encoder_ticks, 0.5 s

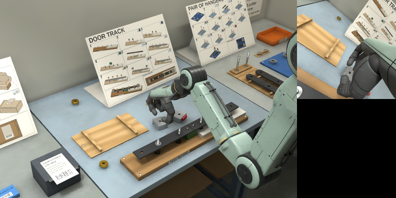R joints -2 6 111 5 -80 -7, 598 56 937, -1 1 -100, 99 17 -1, 17, tips 23 31 129, 23 82 131, 8 52 90, -13 48 80. Torso joints 736. Base. Camera -355 666 1812, 71 -41 -57, -48 -87 4
2024,2114,3308,2104,1135,1970,17,23,31,129,23,82,131,8,52,90,-13,48,80,736,0,0,2048

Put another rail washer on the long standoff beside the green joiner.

2129,2290,3027,2168,1230,1857,17,23,31,129,22,82,131,8,53,90,-13,48,80,736,0,0,2048
